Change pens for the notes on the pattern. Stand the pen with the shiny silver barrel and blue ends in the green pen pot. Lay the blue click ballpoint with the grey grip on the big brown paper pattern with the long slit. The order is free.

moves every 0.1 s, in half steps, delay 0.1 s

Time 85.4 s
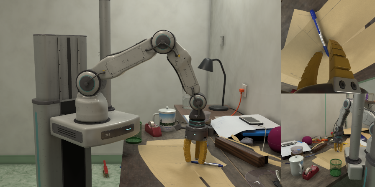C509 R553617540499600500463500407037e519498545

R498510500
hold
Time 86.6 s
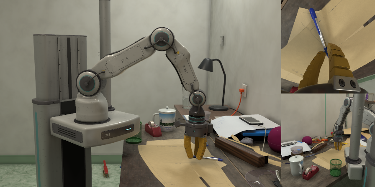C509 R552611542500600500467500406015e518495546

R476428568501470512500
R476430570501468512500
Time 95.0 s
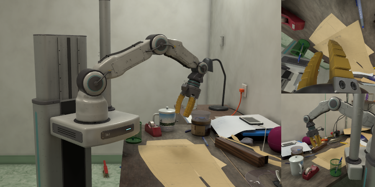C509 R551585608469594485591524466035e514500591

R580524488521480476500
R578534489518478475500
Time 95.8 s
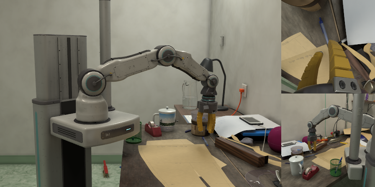C509 R578605604499600499600501495035e522512585

hold
R498498499
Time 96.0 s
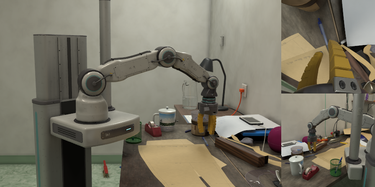C509 R578605604499600500600501495035e522514585

hold
hold
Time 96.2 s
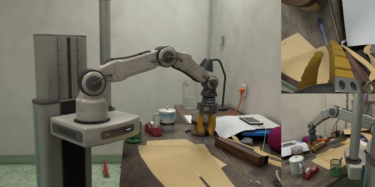C509 R578605604499600500600501495035e522513585

hold
R498498499
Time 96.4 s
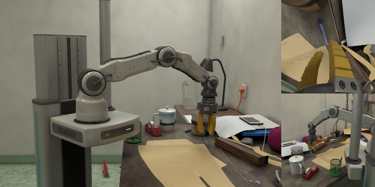C509 R578605604499600500600500495035e522513585

hold
hold
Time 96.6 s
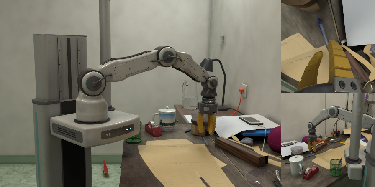C509 R578605604499600500600501495035e522513585

hold
R499520513500498500500
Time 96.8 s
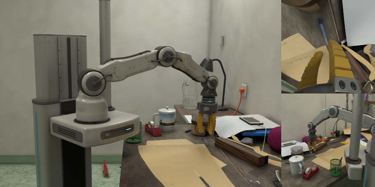C509 R578605604499600500600500495035e522513585

R500542525
R499554527
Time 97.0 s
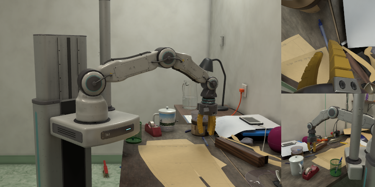C509 R578608606499600500600501496035e522514586

R499550521
R499538511
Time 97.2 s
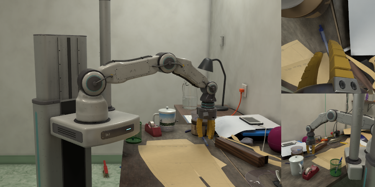C509 R578614609499600500600501496035e523520588

R499524504501498498475
R500512500
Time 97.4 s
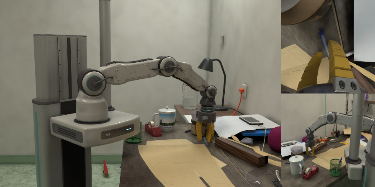C509 R578617610499600500600501496035e524524589

R500506498500500500500
R500502498
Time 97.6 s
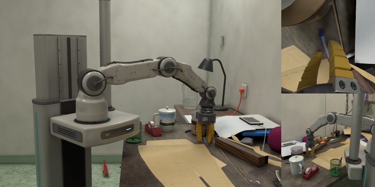C509 R578619611500600500600500497034e524525589

hold
hold
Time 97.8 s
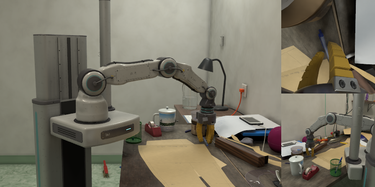C509 R578619611500600500600500496020e524525589

hold
hold
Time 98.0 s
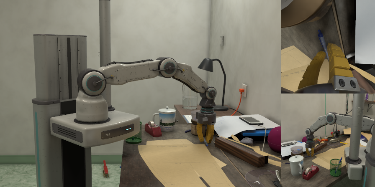C509 R578619611500600500600500496015e524525589

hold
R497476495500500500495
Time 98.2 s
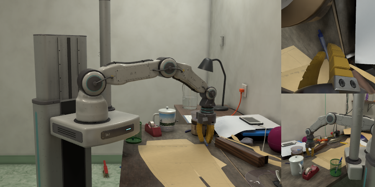C509 R578619611500600500600500496015e524525589

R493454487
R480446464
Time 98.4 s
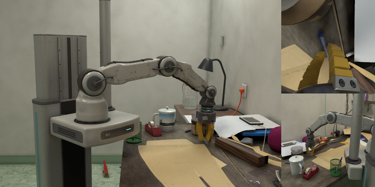C509 R578616610500600500600500496017e524524589

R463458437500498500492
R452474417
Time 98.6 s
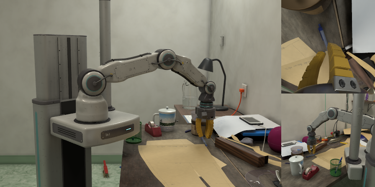C509 R575610606500600500600500497016e522516587

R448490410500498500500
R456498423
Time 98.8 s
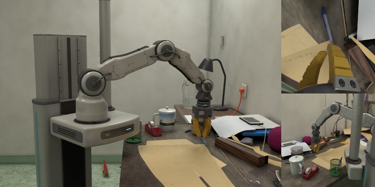C509 R570608597500600500600500497012e521507582

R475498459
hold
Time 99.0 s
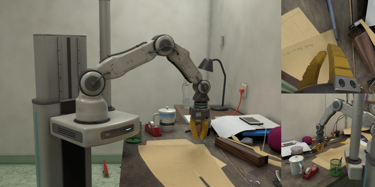C509 R566608589501600500600499498012e519501578

hold
R512500515500500500523
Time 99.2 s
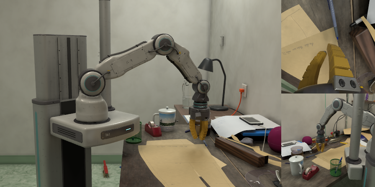C509 R566608589500600500600500498012e519500577

R525498533
R535498549
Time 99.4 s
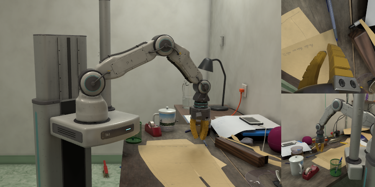C509 R567608591501600500600499498012e519501578

R538498554
R535498549500502500500
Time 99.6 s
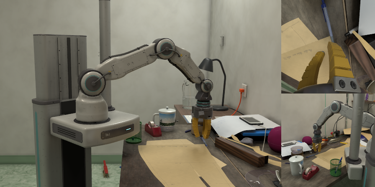C509 R571608597500600500600500498028e520505580

R528498536
R515500519
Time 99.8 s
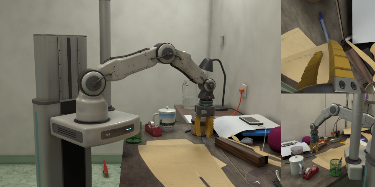C509 R575608602500600500600500497036e522510583

R503500505
hold
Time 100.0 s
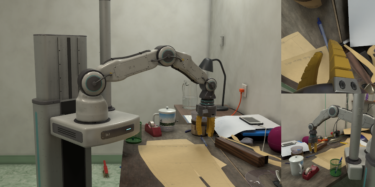C509 R576608604500600500600500497036e522512585

hold
R501516510
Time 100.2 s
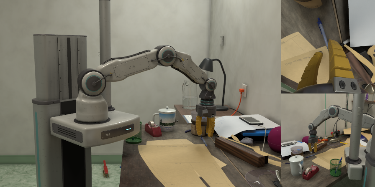C509 R576608604500600500600500497036e522512585

R502534522500498500500
R500544523
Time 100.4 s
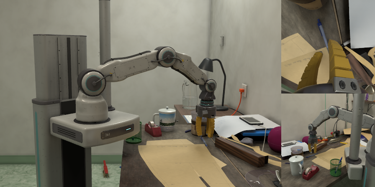C509 R576610605500600500600500497036e522513585

R500540515
R500530506
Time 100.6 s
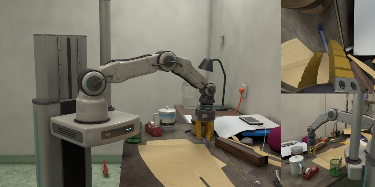C509 R576615608500600500600500498036e523518587

R499520502500500500473
R500510500
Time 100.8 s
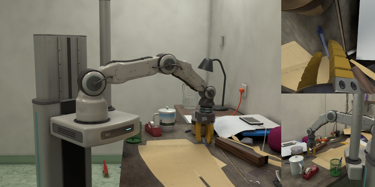C509 R577618608500600500600500498036e523521588

hold
R500502498
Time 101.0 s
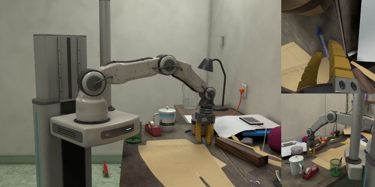C509 R577619609500600500600500498036e524523588

hold
R497502497
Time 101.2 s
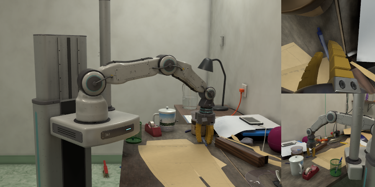C509 R577619609500600500600500498028e524523588

hold
hold
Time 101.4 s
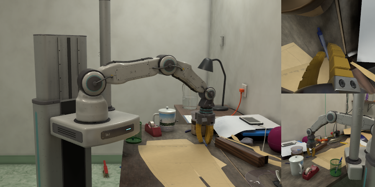C509 R577619609500600500600500498016e524523588

hold
hold
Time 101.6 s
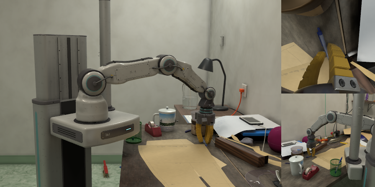C509 R577619609500600500600500498015e524523588

R497478497
R493456489
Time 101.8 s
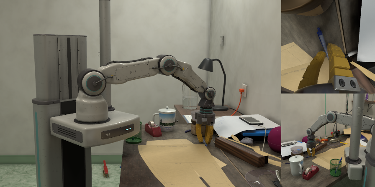C509 R576619609500600500600500498015e524523588

R483446465
R468458438500498500500
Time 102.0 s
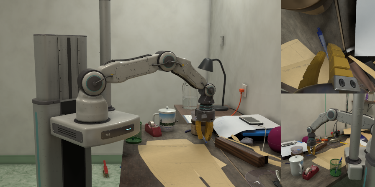C509 R576613607500600500600500498015e523518588

R457474420
R451488413500498500500
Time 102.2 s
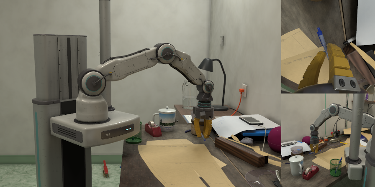C509 R572609600500600500600500499015e521510584

R451496411
R451498411
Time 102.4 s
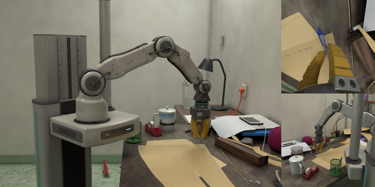C509 R566608590501600500600499499015e520503579

R451504413
R455514421500502502500
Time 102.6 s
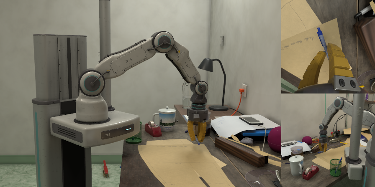C509 R561608581501600500600499499015e518498574

R469532444
R483544467
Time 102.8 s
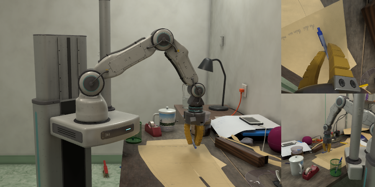C509 R557610573500600500600500498015e518495569

R492542485
R497528495500500500517
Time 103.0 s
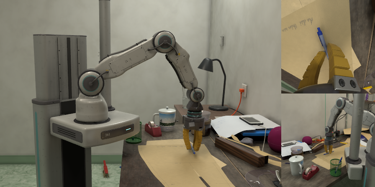C509 R555616571500600500600500498015e520498567

hold
hold
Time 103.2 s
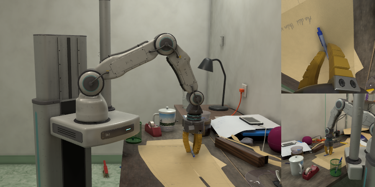C509 R555618571499600500600500498015e521500567

hold
hold
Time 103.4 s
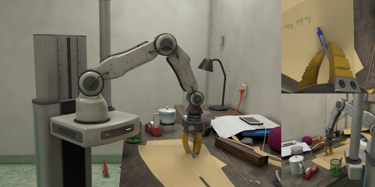C509 R555618571500600500600500498027e521500567

hold
hold
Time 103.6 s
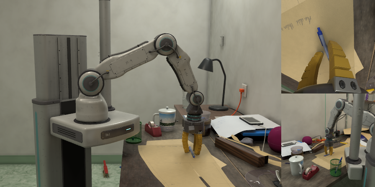C509 R555618571500600500600500498031e521500567

hold
R498478499
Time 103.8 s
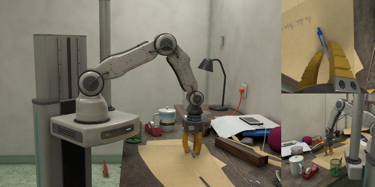C509 R555618571500600500600500498031e521500567

R496452499500500500513
R487430497
